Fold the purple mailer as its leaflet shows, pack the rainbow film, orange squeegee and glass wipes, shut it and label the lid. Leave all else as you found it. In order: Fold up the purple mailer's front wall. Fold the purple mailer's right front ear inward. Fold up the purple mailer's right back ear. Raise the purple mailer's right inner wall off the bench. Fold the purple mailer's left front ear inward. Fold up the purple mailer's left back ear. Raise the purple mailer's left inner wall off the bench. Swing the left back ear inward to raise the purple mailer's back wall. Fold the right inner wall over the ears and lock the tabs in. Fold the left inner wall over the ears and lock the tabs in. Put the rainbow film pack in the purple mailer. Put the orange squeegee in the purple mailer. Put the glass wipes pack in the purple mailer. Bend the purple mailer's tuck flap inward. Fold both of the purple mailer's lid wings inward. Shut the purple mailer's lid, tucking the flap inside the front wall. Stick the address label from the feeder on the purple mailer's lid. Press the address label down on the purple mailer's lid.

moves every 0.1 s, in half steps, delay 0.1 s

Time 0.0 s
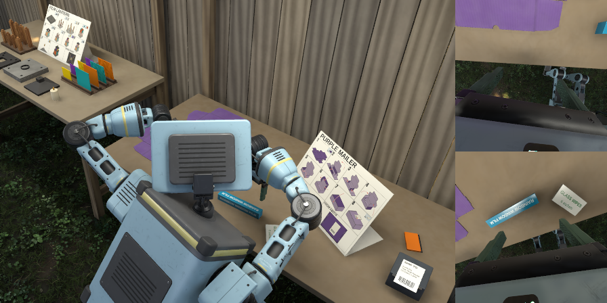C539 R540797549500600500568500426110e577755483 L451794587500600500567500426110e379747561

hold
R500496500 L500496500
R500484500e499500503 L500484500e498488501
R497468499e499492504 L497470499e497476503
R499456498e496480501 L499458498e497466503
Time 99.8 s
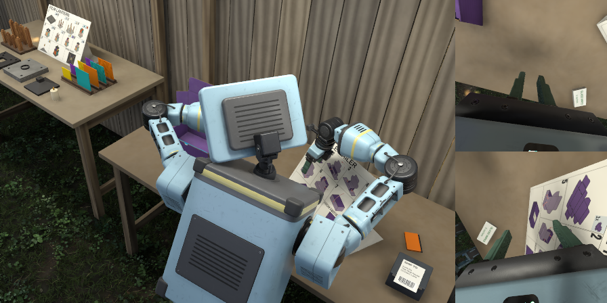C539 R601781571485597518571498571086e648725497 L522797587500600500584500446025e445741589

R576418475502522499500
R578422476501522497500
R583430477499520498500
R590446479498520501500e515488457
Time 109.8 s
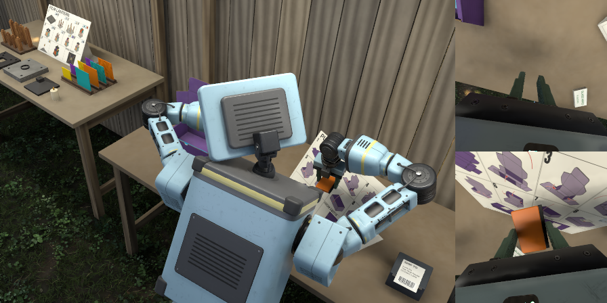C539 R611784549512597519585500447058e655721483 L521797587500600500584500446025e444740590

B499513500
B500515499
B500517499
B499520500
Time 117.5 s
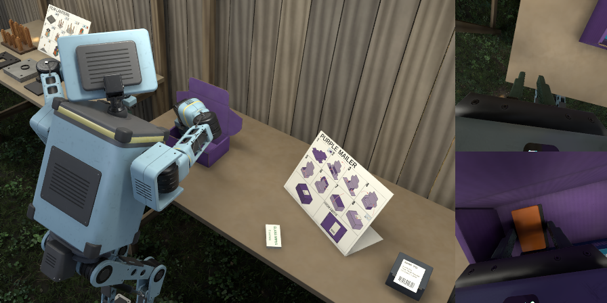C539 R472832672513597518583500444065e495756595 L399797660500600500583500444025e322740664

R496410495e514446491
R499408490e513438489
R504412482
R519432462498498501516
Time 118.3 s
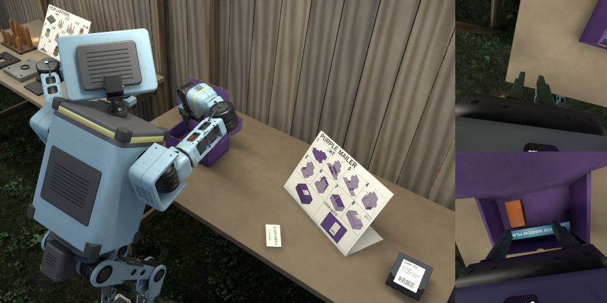C539 R480804657511598518585500448081e510736584 L399797660500600500583500444025e322740664

R560496402494490502500
R559496405494490502500
R559496405494490502500e561492410
R559496405494490502500e555496406
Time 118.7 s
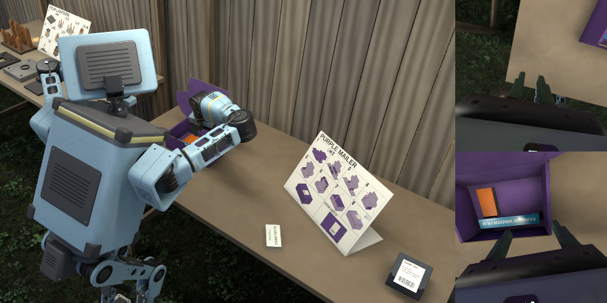C539 R493803636509598515589499455081e527733567 L399797660500600500583500444025e322740664

R559496405494490502500e549500401
R561500404494490502500e544506397
R559500405496490501500e535508396
R559506405494490502500e528512394
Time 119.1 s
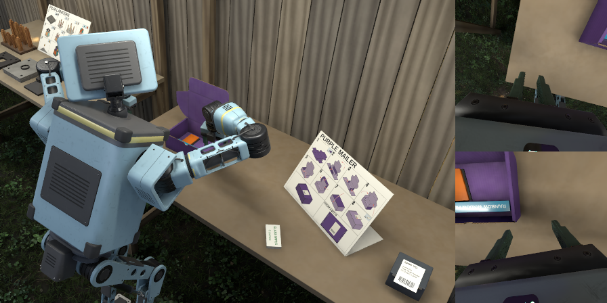C539 R506802615506599513592499462081e538733545 L399797660500600500583500444025e322740664

R560512406494490500500
R560514408496490499500
R560518406496490501500
R560518406494490502500
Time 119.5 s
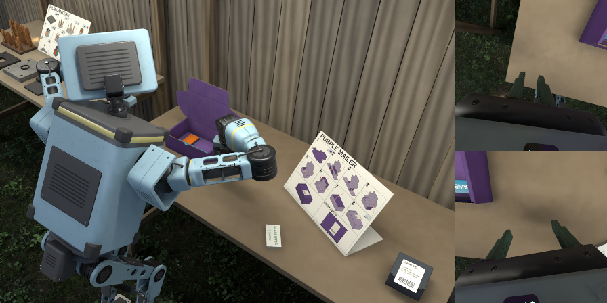C539 R519804594505599511595499469081e543737521 L399797660500600500583500444025e322740664

R558518407494490502500
R558518409494490502500
R560518408496490501500
R560518408496490499500
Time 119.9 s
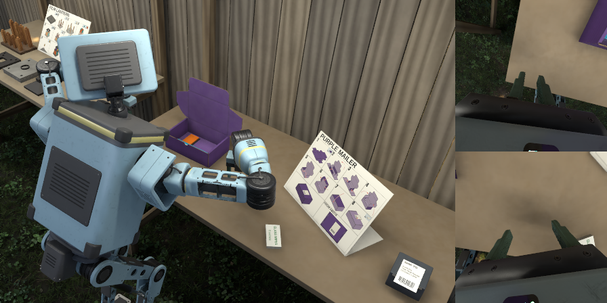C539 R532808574503600507597499477081e541746497 L399797660500600500583500444025e322740664

R560518406496490499500
R560518408496490501500
R560518408494490502500
R558518409494490500500e457532440
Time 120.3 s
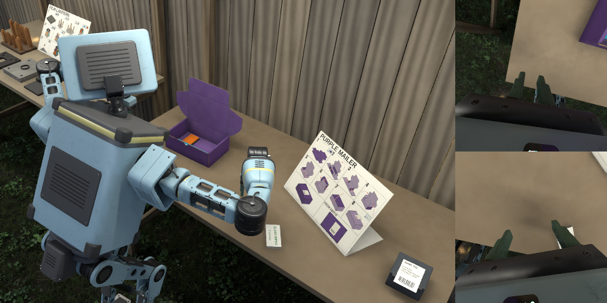C539 R545812553501600505599500484081e533754477 L399797660500600500583500444025e322740664

R560516408496490499500e456536445
R559516411496490501500
R556516414496490501500
R544514430496492499500
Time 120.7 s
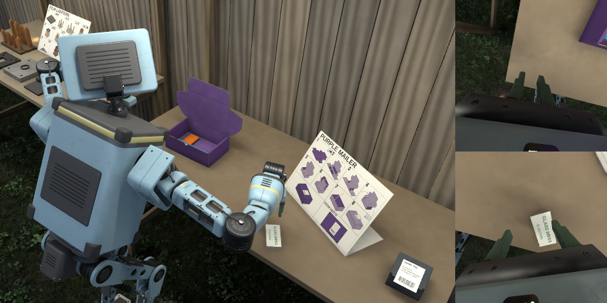C539 R558816533500600502600500492081e524761465 L399797660500600500583500444025e322740664

R530510452497494499500
R518506473
hold
hold
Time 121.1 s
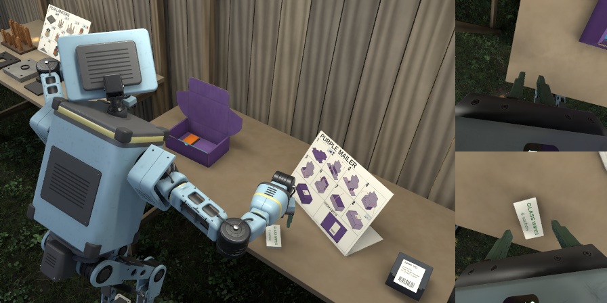C539 R564818524500600501600500495081e520762460 L399797660500600500583500444025e322740664

hold
hold
R497528499498498501500e501506502
R492554496498496501500e497508499
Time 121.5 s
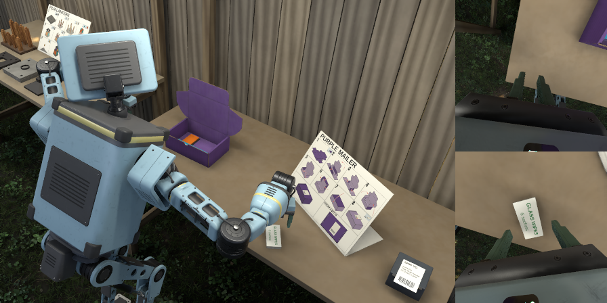C539 R564819524500600500600500495081e520762460 L399797660500600500583500444025e322740664

R492560496
R497554497500498500500
R500542500
R500530500
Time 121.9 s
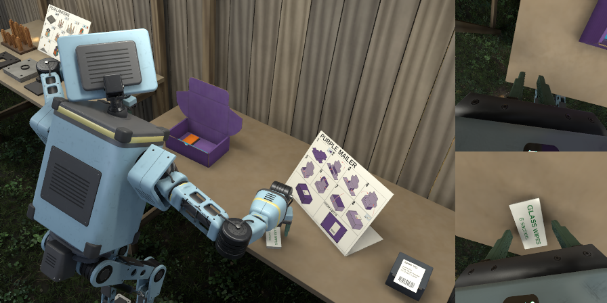C539 R563831523500600499600500498081e520763461 L399797660500600500583500444025e322740664

R500518500
R500510500
hold
hold
